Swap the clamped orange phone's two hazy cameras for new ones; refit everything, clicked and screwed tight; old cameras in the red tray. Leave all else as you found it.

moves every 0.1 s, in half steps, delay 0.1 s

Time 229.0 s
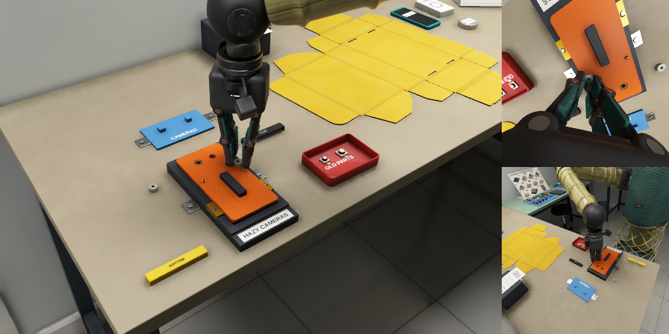C540 R498622407499600500403499526013e615537408

R512500491501600498500e500466487
R508500489498602499500e499464484
R507500488498602499500e498464483
R504500485500602500500e492462481
R502498484500602500500e489460479
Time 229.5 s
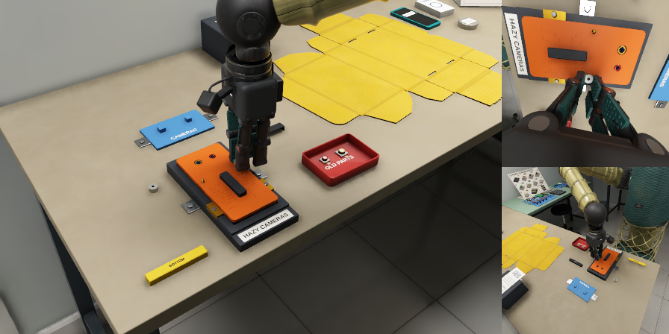C540 R501622405499600500467500594013e616528405

R499498484500602500500e484460478
R496498485500600500500e481460475
R492498487500600500500e476458472
R491498488500594500500e475462471
R493498492500560500500
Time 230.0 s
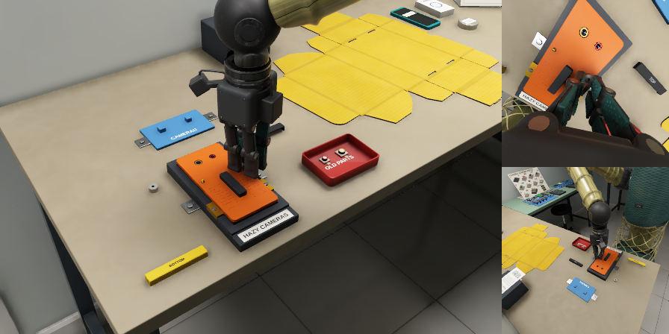C540 R500622401500600500558500581013e611517398

hold
hold
hold
hold
R502498501500482500510
R504498505500462500508
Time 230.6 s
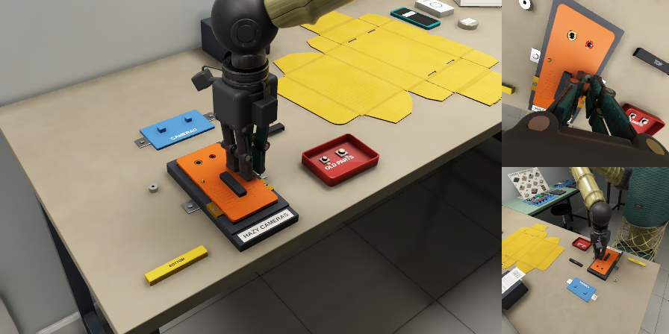C540 R500622400500600500572500570013e609514395

R504498508500434500500e520530523
R504500511500410500500e524544531
R505504514500400500500e523544530
R502502514500398500500e518542526
R498500513500398500500e511540521
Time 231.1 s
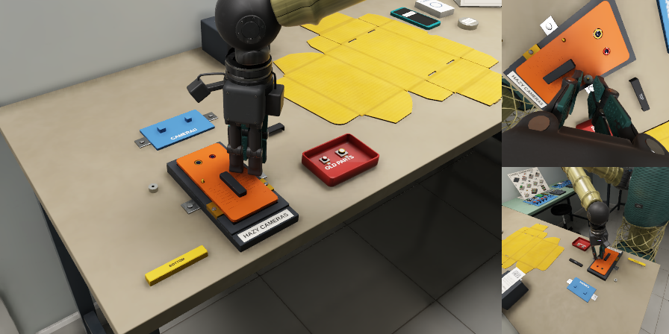C540 R501622403500600500513500599021e614522401

R495500514500400500500e508540519
R493500512498398499500e502538517
R490500510498398499500e501536516
R488500509500398500500e498534513
R487500508500400500500e497532510
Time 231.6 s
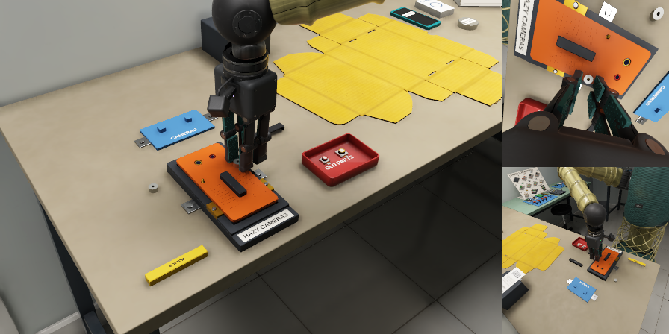C540 R499622406500600499425501566021e615533407

R486500502500400500500e494534511
R484500501500398500500e493530510
R486500499500398500500e492526507
R487500498500404500500e494522505
R492500497500442500500
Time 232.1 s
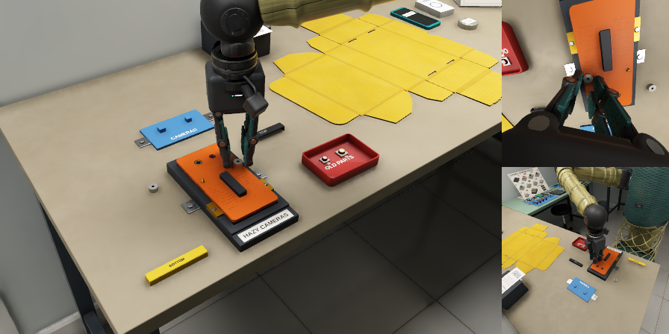C540 R496621407500600500403500476021e613541409

R497498498500480500500
hold
hold
R500502500500500500487
hold
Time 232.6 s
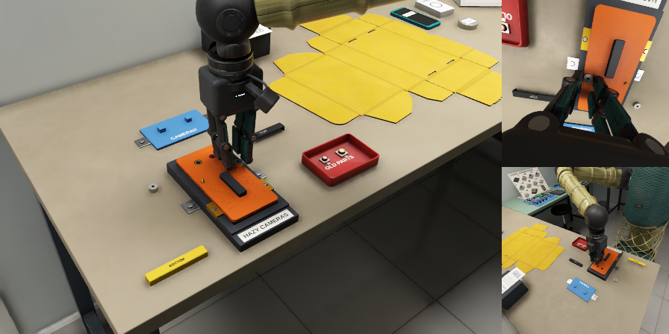C540 R495621407500600500413500451021e613543410

hold
hold
R500500500500504500500
R502500501500518500500
R504500501500538500500e506494499
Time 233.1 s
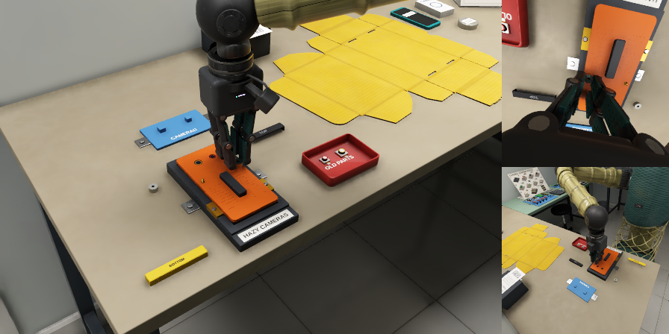C540 R495622407500600500412500452014e613543410

R509500502502566501500
R512500501502590501500e509476494
R514500498500600500500e512476494
R514500495500600500500e509472492
R513500492500600500500e504466488
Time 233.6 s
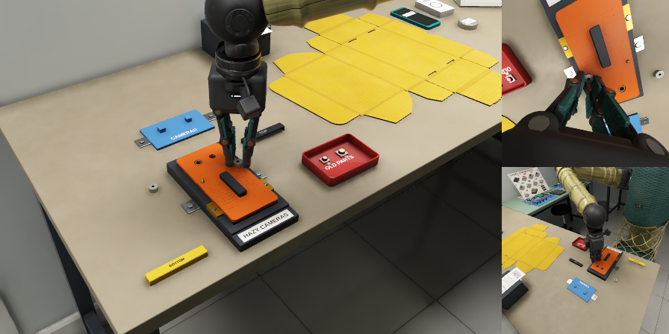C540 R497622408500600500400500507014e615538408

R512500491500602500500e502466487
R508500489500602500500e498466486
R507500488500602500500e496464485
R504500485500602500500e493462482
R502500484500602500500e487462480
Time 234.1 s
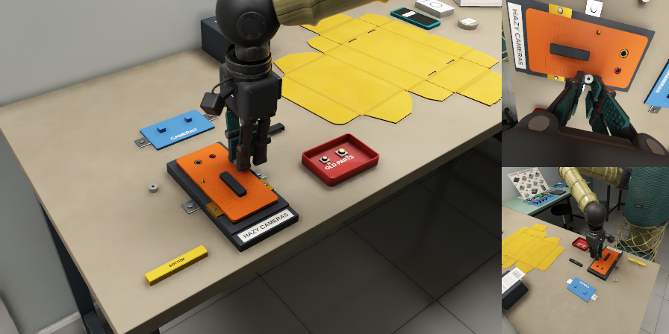C540 R501622405499600500458500591014e616528405

R499500484498602499500e484462478
R496500485500602500500e481460475
R492500487500600500500e478460473
R491500488500594500500e476462472
R493500492500558500500
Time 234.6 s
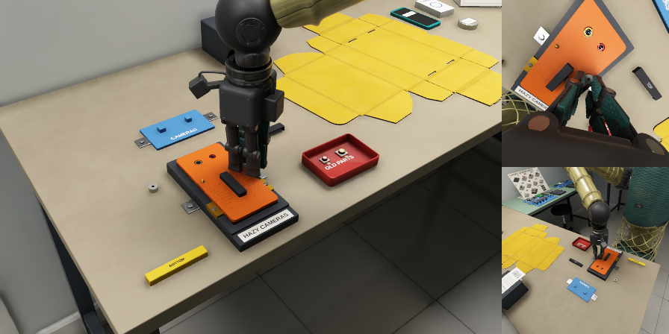C540 R501622401500600500543500590014e611517398

R497498498500520500500
hold
hold
hold
hold
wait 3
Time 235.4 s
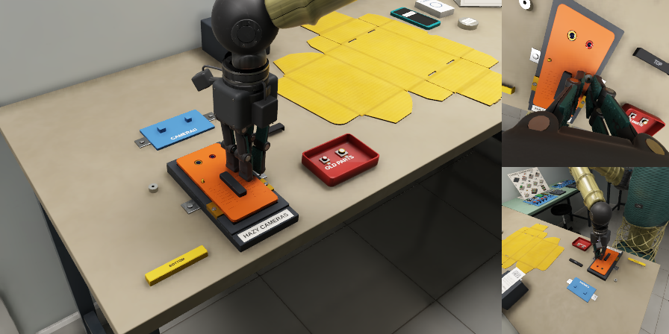C540 R500622400500600500572500570014e609514396

R500498503500482500510
R502498504500460500507
R504498508500434500500e519530522
R506500512500412500500e523542530
R505502514498400499500e521544529
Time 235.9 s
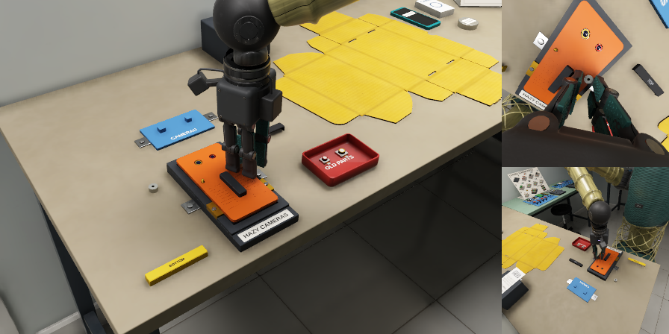C540 R500621401500600500541500591021e611517398

R500502513500398500500e516542525
R498500513500398500500e511540521
R496500515500398500500e508538519
R493500512500398500500e502538517
R490500510500398500500e501538516
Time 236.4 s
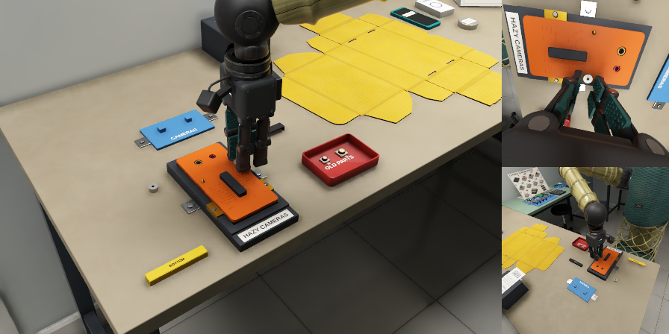C540 R500621405500600500456500590021e616529405

R488500509500400500500e498534513
R487500508500400500500e494532511
R486500502500398500500e493530510
R486500499500398500500e491530508
R486500499500398500500e490528507
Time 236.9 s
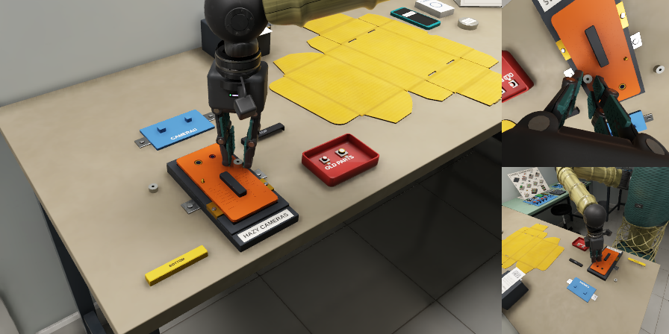C540 R497621407500600500400500505021e615538408

R487500498500406500500e491524506
R491500496500442500500e495514504
R497500498500480500500
hold
hold
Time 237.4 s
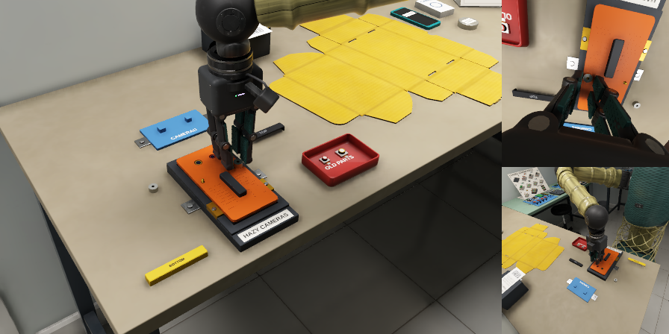C540 R494621407500600500413500451021e613543410

hold
hold
R501500498
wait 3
R500500500500500500488
hold
hold
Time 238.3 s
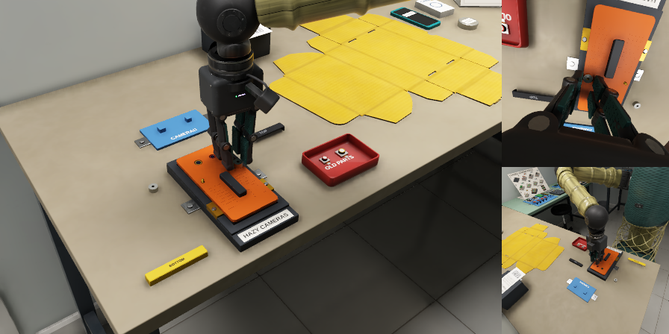C540 R495621407500600500412500452015e613543410

hold
R500500500500508500500
R503500500500526500495
R507500500500552500500e505488496
R510500500500580500500
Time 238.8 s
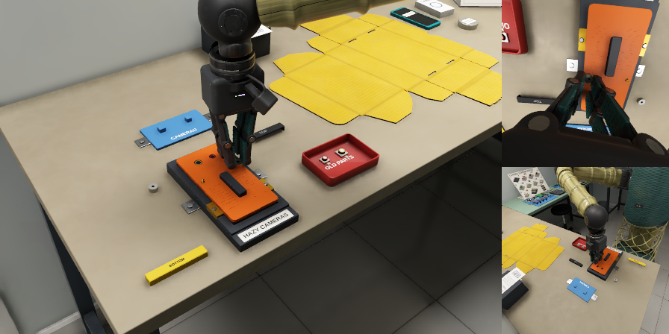C540 R495622407500600500406500465014e613542410

R513500500500596500500e508474493
R512500497501600498500e508474493
R512500494501602498500e506474492
R513500492500602500500e504466488
R510500490500602500500e502464487
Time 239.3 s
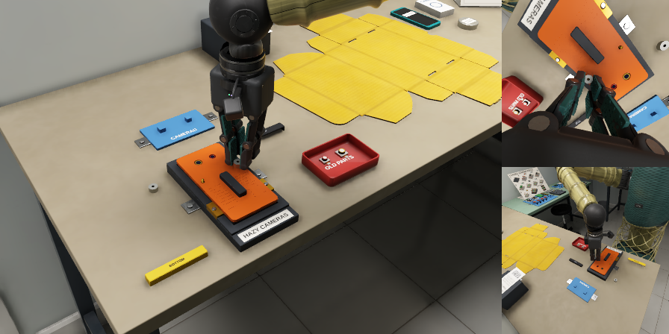C540 R499622407500600500415500553013e616536408

R510500487500602500500e496464485
R505500486500602500500e495464484
R504500485498602499500e489464482
R502500484498600499500e486462479
R499500484498600499500e483460477
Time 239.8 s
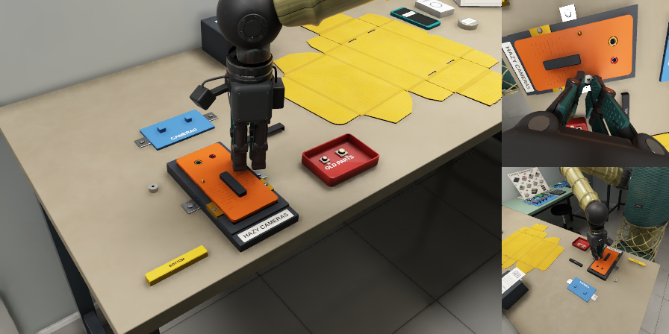C540 R501622404499600500486500599013e615526403

R496500485498602499500e479460474
R494500485500602500500e476460472
R494500488500578500500e481470478
R498500493500536500500
hold
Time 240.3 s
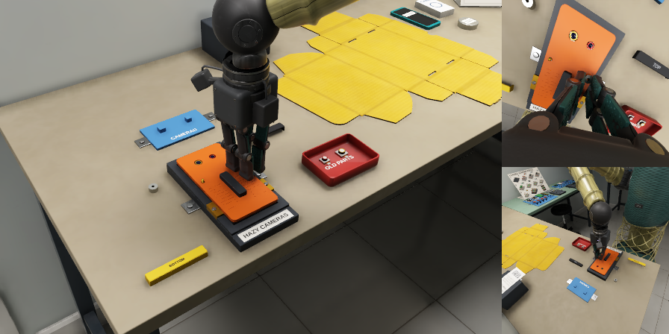C540 R500622400499600500571500570013e610515397

R501500498498500499500
hold
hold
R503500500500482500510
R503500502500460500508
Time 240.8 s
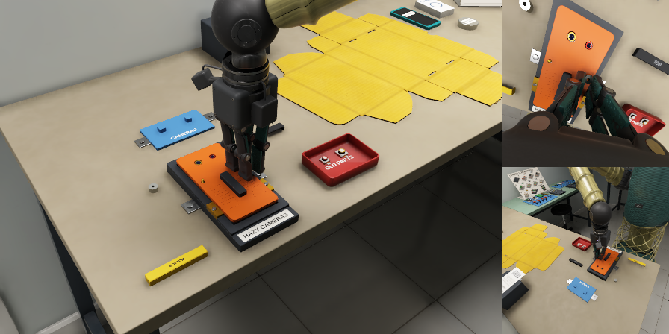C540 R500622400500600500571500571014e609515396

R504498508498432499500e517532523
R506500512498410499500e523544530
R504502515500400500500e521546529
R502500514500398500500e516542525
R498498513500398500500e511540521
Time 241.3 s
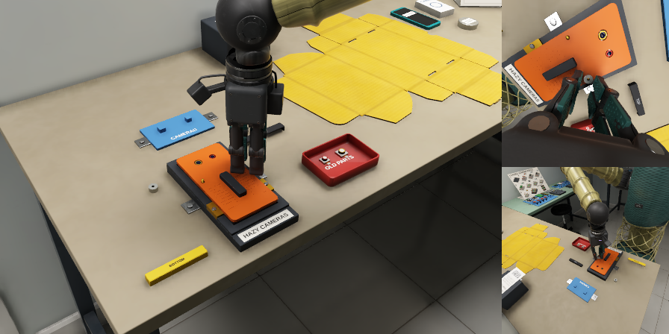C540 R501622403500600500503500600021e614523402

R495500514500398500500e508538519
R493502512500398500500e505538516
R490500510500398500500e499536514
R488500509500398500500e496534512
R487498508500398500500e494532511
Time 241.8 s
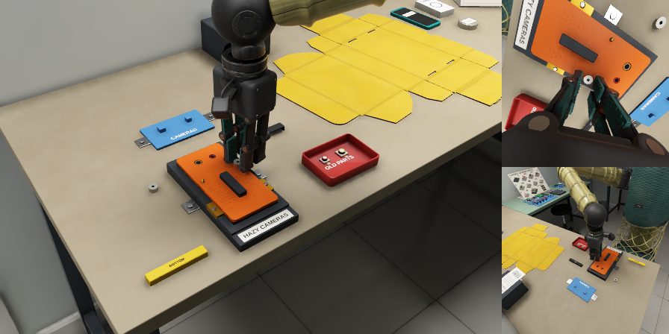C540 R499622406500600500419500559021e616534407

R486500505500398500500e493530510
R486500499500400500500e491528508
R484500498500400500500e488526506
R485500496500406500500e491524506
R492500497500440500500e495516504
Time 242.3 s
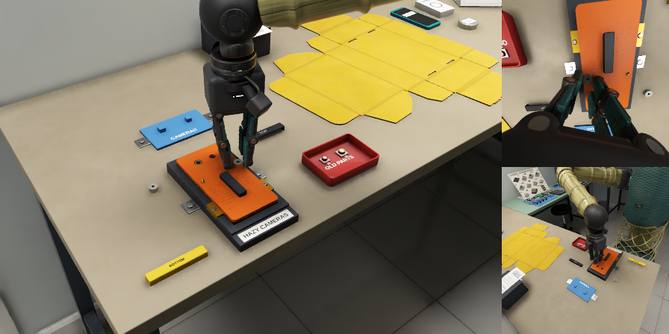C540 R495622407500600500405500467021e614542409

R498500499
hold
hold
R501500498500500500487
hold
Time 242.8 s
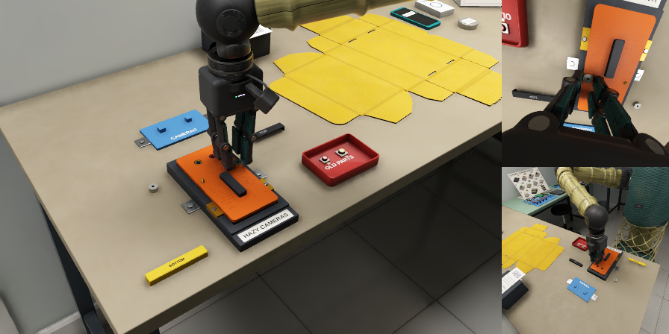C540 R495622407500600500413500452021e613544410

hold
hold
R500500500500510500500
R502500501500526500500
R506500502500552500500e502488497
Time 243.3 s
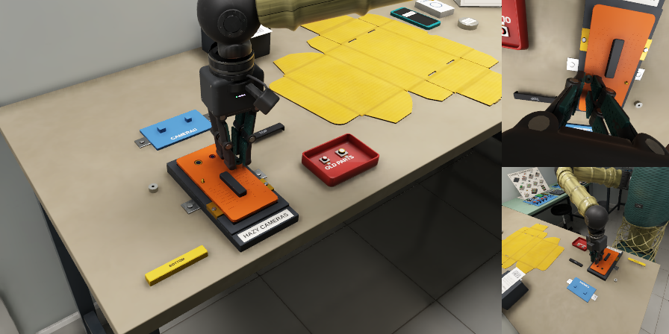C540 R495622407500600500410500456014e613543410

R509500502500580500500
R513500500502596501500e509476494
R514500498502600501504e510474493
R514500495500602500500e509472492
R512500491500602500500e503468490
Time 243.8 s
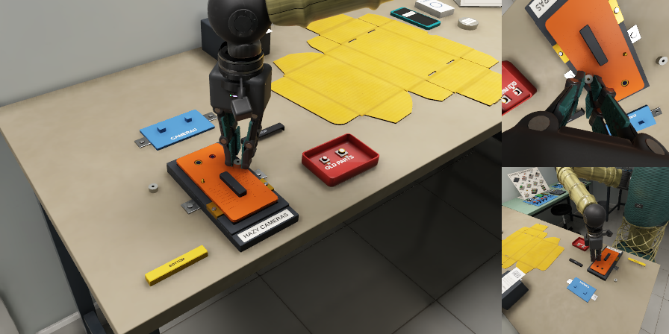C540 R498622407499600500403499526014e615538408

R510500490500602500500e500466487
R508500486498602499500e496466485
R505500486498602499500e495464484
R504498485500600500500e491462483
R501498483500600500500e487462480
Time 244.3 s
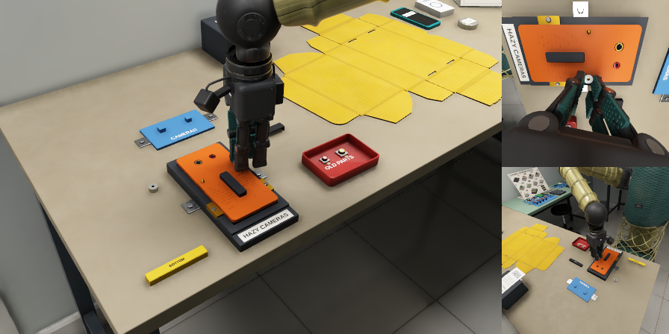C540 R501622404499600500476500597014e616528405

R498498483498602499500e483462477
R495498484498602499500e479460474
R494498485500602500500e478460473
R493498490500578500500e481468478
R496498495500536500500
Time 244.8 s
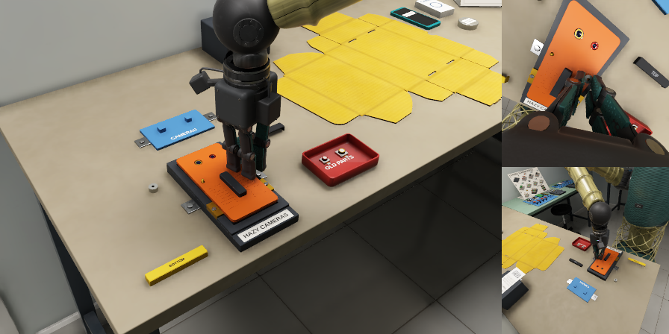C540 R500622401500600500565500576014e611517398

hold
hold
R503498500500482500510
R503498502500460500507
R505498506500432500500e519532522
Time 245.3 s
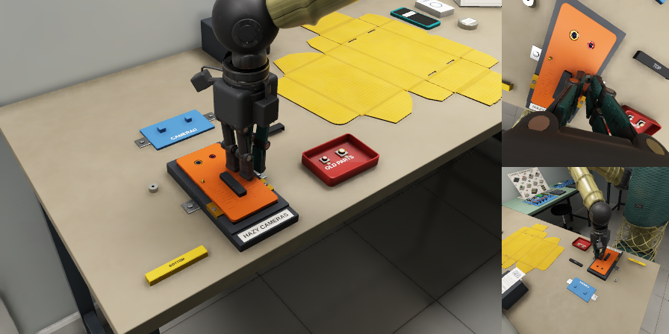C540 R500622400500600500565500576020e610516397

R506502512500410500500e523544530
R504502515500402500500e519544527
R500500513500398500500e515542524
R498500513498398499500e510540520
R496500515498398499500e507538518
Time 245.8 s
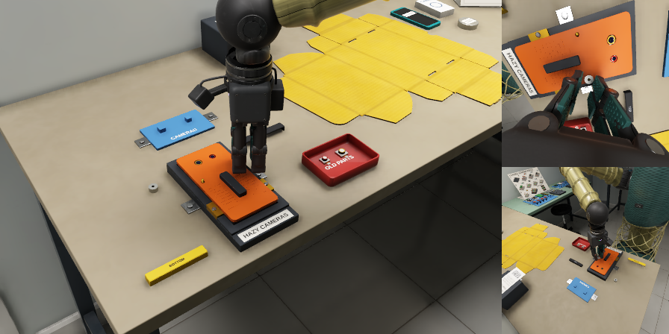C540 R501622404500600500483500599021e615526404

R492500514500398500500e505538516
R490500510500398500500e502536514
R488500509500400500500e499532512
R487500508500400500500e494530511
R486500505500398500500e493530510
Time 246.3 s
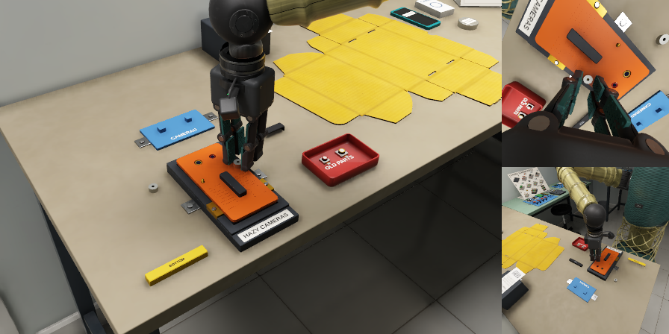C540 R498622407500600499410500543021e616536408

R486500499500398500500e491530508
R484500498500398500500e491526506
R485500496500406500500e491524506
R491500496500442500500
R498500499500480500500
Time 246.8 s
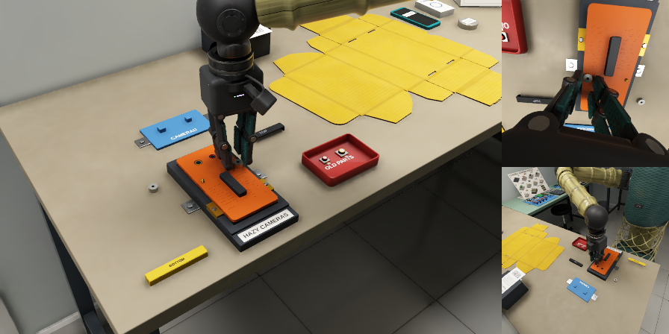C540 R495622407500600500409500460021e613543410

hold
hold
R498500499500500500488
hold
hold
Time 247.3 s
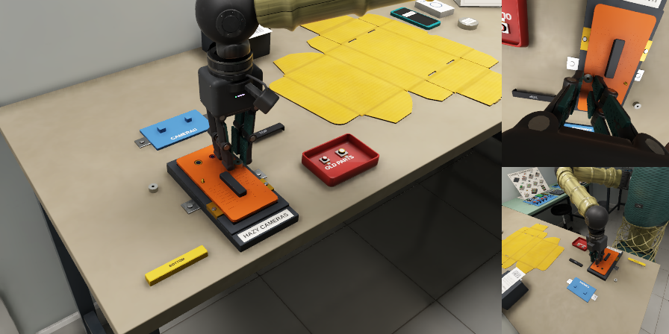C540 R495622407501600500413501451014e613544410

hold
R500500497499504502500
R501500498499518502495
R504498501500538500500
R507498500500566500500e505484496
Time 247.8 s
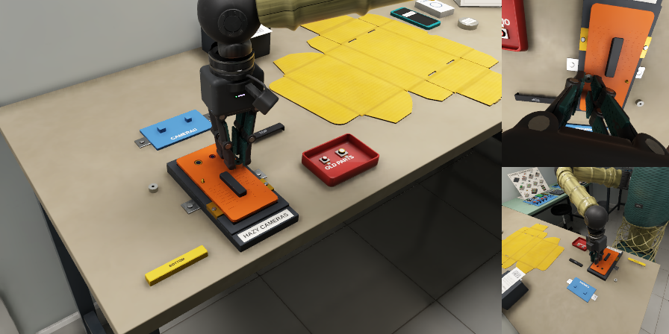C540 R495622407500600500408500460014e613543410

R513500500500590500500
R514500498500600500500e510474493
R514500495501602498500e509474492
R512500491501602498500e504472491
R511500488500604500500e501466488
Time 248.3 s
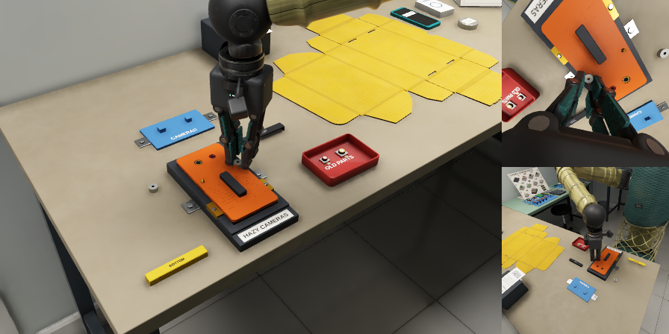C540 R499622407500600500410500544014e616537408

R510500487500602500500e498464486
R506500485498602499500e496466485
R504500485498602499500e495464484
R504500485500602500500e491464483
R501498483500602500500e487462480
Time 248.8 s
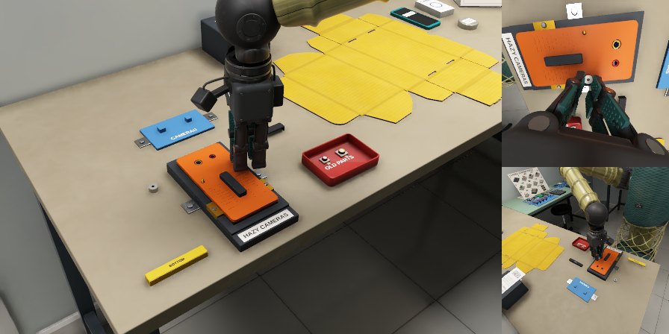C540 R501622404500600500476500597013e615528404

R498498483498602499500e483460477
R495498484498602499500e478460473
R494498485500594500500e478462473
R496498492500558500500
R499498494
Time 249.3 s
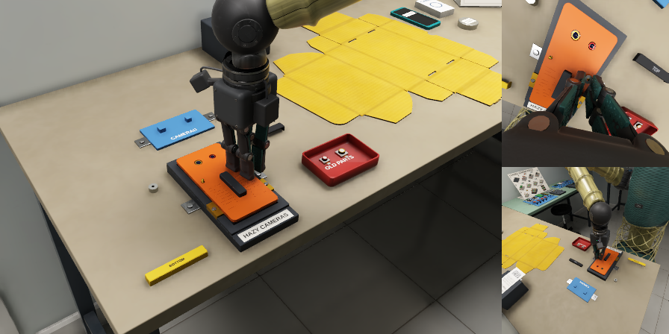C540 R500622400500600500569500572013e610517398

hold
hold
R503498500500482500510
R504498501498460499508
R505498506498432499500e519534525
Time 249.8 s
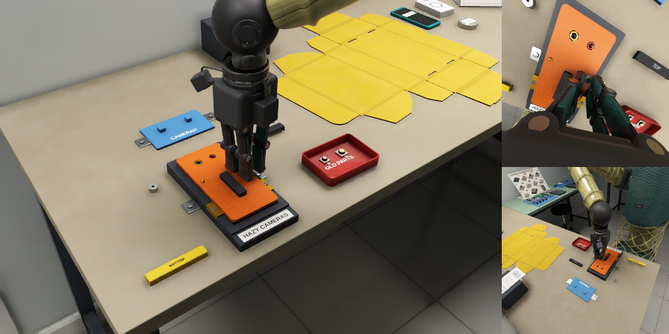C540 R500622400500600501565500576022e610516397

R506502512500410500500e524546531
R505502516500400500500e522544527
R500500513498398499500e516540522
R498500513498398499500e510538520
R495500514500398500500e507538518
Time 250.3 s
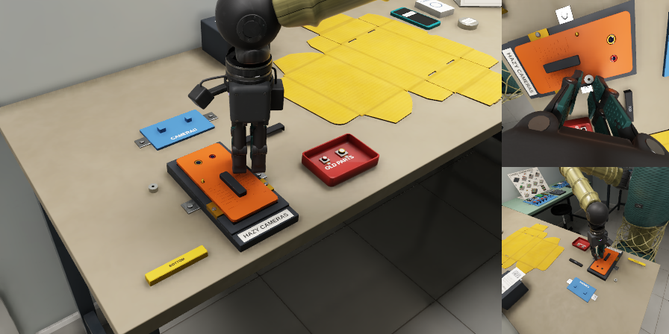C540 R501622404500600500484500599021e615526404

R492500514500398500500e504536515
R492500511500398500500e502536514
R488500509500398500500e499532512
R488500506500398500500e494532511
R485498504500398500500e493530510
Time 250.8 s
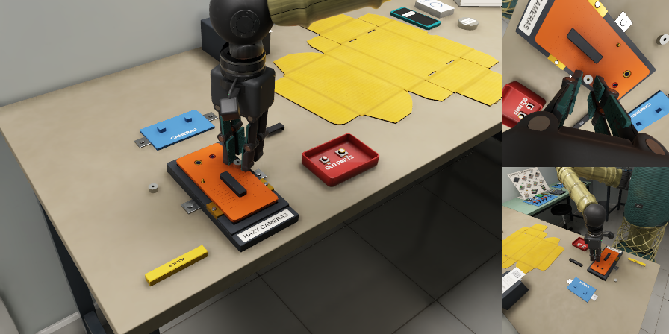C540 R498622407500600500409500542021e616536408

R484500501500400500500e490528507
R484500498500400500500e491526506
R486500495500406500500e491524506
R492500497500440500500
hold
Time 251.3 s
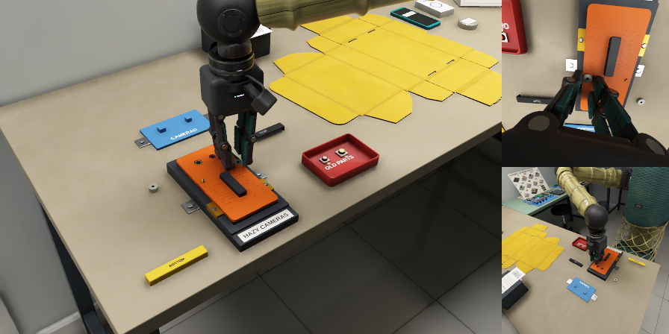C540 R495622407500600500411500455021e613544410

hold
R500498500500500500500
hold
hold
R498500499500500500487
hold
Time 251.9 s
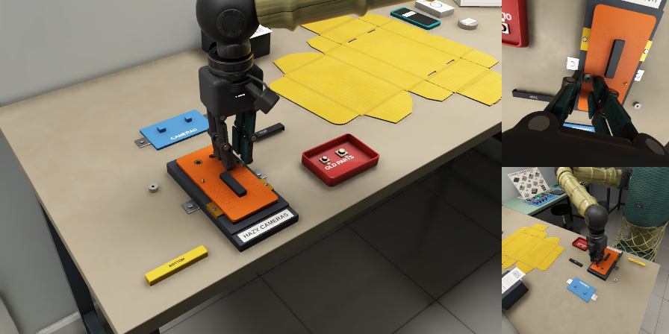C540 R495622407500600500413500451021e613544410

hold
hold
R498500499500504500500
R501500498500518500500
R504500501499538502504
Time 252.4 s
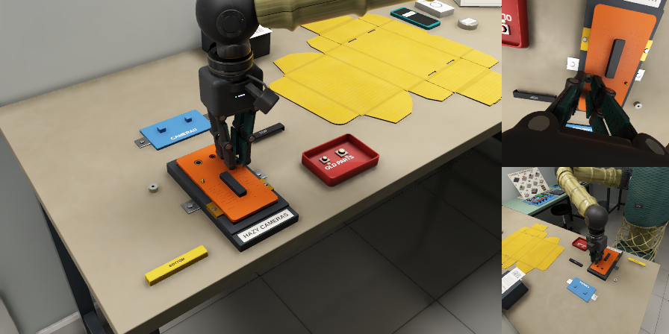C540 R495622407501600500411501454014e613544410

R509500502500566500500e510486497
R513500500500590500500e511482496
R514500498500600500500e510472493
R514500495500602500500e506470492
R512500491501602498500e504470491
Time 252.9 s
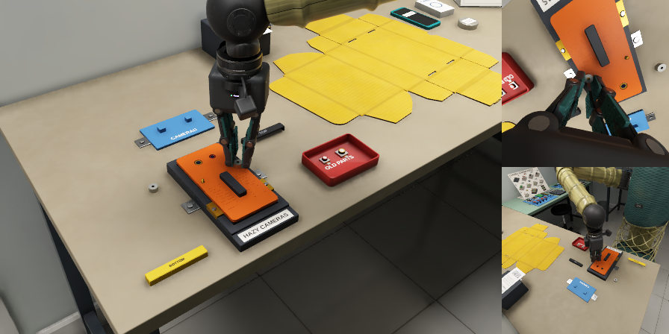C540 R498622407500600499403500526014e615539409

R510500490501600498500e501468488
R510500487500600500500e500466487
R506500485500602500500e498466486
R504500485500602500500e495464484
R502500484500602500500e492462481
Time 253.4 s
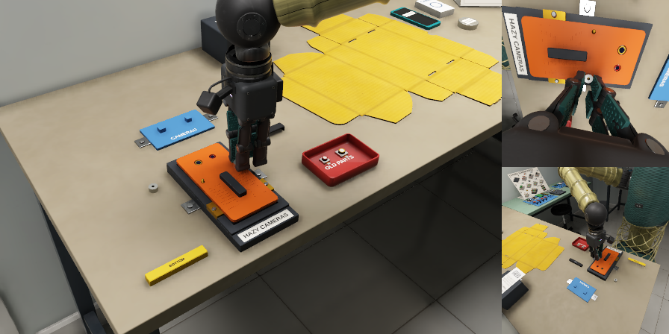C540 R501622405500600500467500594014e616530406

R498500483500602500500e486462479
R495500484500602500500e483462477
R494500485500602500500e479460474
R492500487500594500500e478462476
R493500492500558500500e485476484
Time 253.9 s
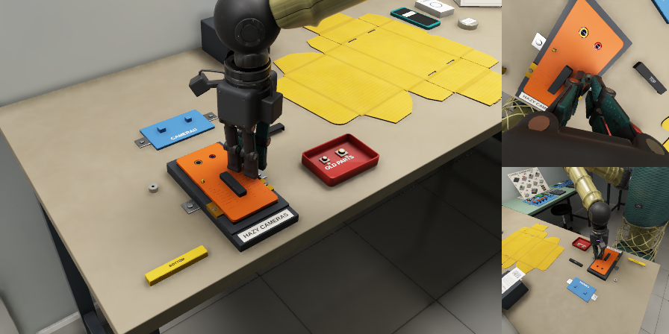C540 R500622401500600500559500581014e612520400

hold
hold
hold
R502500501500482500510
R503500502500460500507
